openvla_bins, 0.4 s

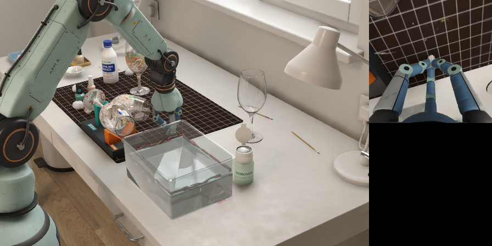R -45 15 1816, 8 79 61, 97 7 -22, 4, tips 0 -9 147, 8 6 148, -9 6 148. Base. Camera 878, -3 -89 -46

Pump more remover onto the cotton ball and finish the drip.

130 105 111 128 130 129 0 128 126 129 131 130 130 125 130 130 128 128 128
